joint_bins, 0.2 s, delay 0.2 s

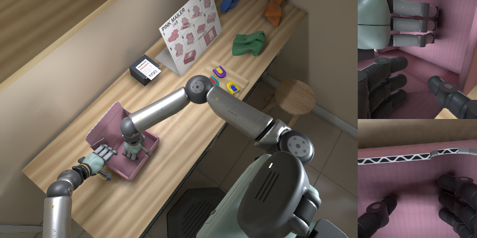R joints 92 2 -115 75 -66 8 66, 549 18 841, 1 1 -100, -14 99 1, 50, tips 0 -34 145, 23 33 147, 0 33 146, -23 33 147. L joints 85 51 -100 93 -40 24 56, 593 128 937, 10 -70 -71, -10 70 -71, 24, tips 0 22 145, 23 -20 147, 0 -20 146, -23 -19 146. Torso joints 746. Base. Camera 214 185 1999, 23 -33 -91, -75 -66 5

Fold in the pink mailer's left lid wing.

129 128 129 130 127 128 129 112 128 125 128 128 131 127 128 130 128 128 130 128 128 146 130 151 126 122 129 50 128 128 128 128 128 128 128 128 128 128 128 128 128 128 128 128
